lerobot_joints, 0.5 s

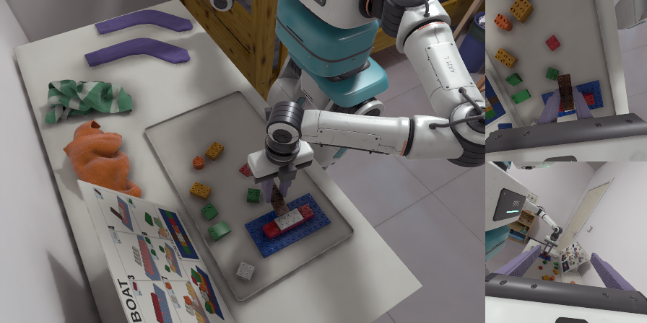R joints 21 26 34 125 -63 98 -47, 347 -195 396, 21 97 -7, 91 -17 38, 128. L joints 76 71 -86 114 -98 83 -53, 395 334 74, 0 0 -100, -99 13 0, 31. Torso joints 336. Base. Camera 668 667 814, -28 -50 -82, -88 48 0
{"right_j1.pos": 20.8, "right_j2.pos": 25.6, "right_j3.pos": 33.6, "right_j4.pos": 124.9, "right_j5.pos": -62.6, "right_j6.pos": 98.0, "right_j7.pos": -46.7, "right_grip.pos": 100, "left_j1.pos": 75.6, "left_j2.pos": 70.7, "left_j3.pos": -86.1, "left_j4.pos": 114.5, "left_j5.pos": -98.2, "left_j6.pos": 83.1, "left_j7.pos": -53.1, "left_grip.pos": 24, "t1.pos": 336.4, "forward.pos": 0.0, "left.pos": 0.0, "turn_left.pos": 0.0}

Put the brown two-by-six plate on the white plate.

{"right_j1.pos": 20.9, "right_j2.pos": 25.6, "right_j3.pos": 33.5, "right_j4.pos": 125.0, "right_j5.pos": -62.6, "right_j6.pos": 98.0, "right_j7.pos": -46.5, "right_grip.pos": 100, "left_j1.pos": 76.8, "left_j2.pos": 74.9, "left_j3.pos": -89.4, "left_j4.pos": 107.6, "left_j5.pos": -96.9, "left_j6.pos": 79.8, "left_j7.pos": -57.5, "left_grip.pos": 0, "t1.pos": 336.0, "forward.pos": 0.0, "left.pos": 0.0, "turn_left.pos": 0.0}
